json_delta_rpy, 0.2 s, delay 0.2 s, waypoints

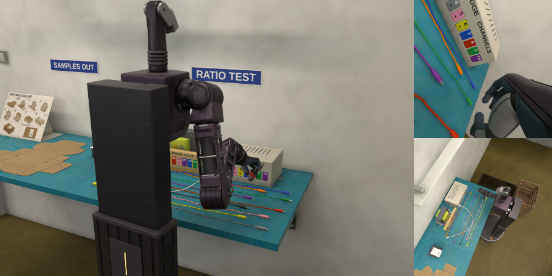R 366 -232 125, 7 -49 -87, 100 1 8, 10, tips 14 23 91, 15 55 92, 6 36 62, -8 34 55, -18 32 50. Base. Camera -935 -717 724, 84 46 -30, 48 -88 0

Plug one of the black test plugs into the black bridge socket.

{"arm": {"position": {"x": -36.3, "y": 36.9, "z": -26.9}, "rotation": {"roll": 6.4, "pitch": 4.2, "yaw": 2.7}, "grip": 0.11, "thumb": {"thumb_x": -1.6, "thumb_y": -0.6, "thumb_z": -0.7}, "index": {"index_x": -0.6, "index_y": 0.1, "index_z": -0.1}, "middle": {"middle_x": -0.4, "middle_y": 0.3, "middle_z": -0.5}, "ring": {"ring_x": 0.0, "ring_y": 0.0, "ring_z": -0.2}, "little": {"little_x": 0.3, "little_y": 0.0, "little_z": 0.0}}, "base": {"forward": -0.1, "left": -0.1, "turn_left": 0.0}}
